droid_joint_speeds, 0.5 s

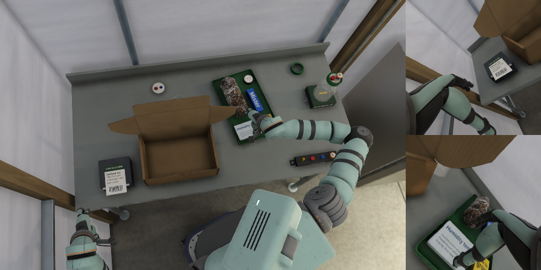R joints 39 73 -44 126 63 -87 97, 458 -277 77, 0 0 -100, 99 -13 0, 73, tips 13 -3 104, 18 82 105, 4 83 105. L joints 16 37 39 134 156 164 112, 359 413 200, 0 0 -100, -100 0 0, 81, tips 13 10 103, 18 -89 104, 3 -89 105. Torso joints 252. Base. Camera 135 170 1283, 29 -19 -94, -47 -88 4

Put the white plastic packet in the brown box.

[-0.16, -0.17, -0.09, -0.17, -0.34, 0.18, -0.06, 0.10, 0.000, 0.000, 0.000, 0.000, 0.000, 0.000, 0.000, 0.000, 0.000, 0.00, 0.00, 0.00, 0.00, 0.00, 0.00, 0.00, 0.00, 0.000, 0.000, 0.000, 0.000, 0.000, 0.000, 0.000, 0.000, 0.000, 0.000, 0.000, 0.000, 0.000]
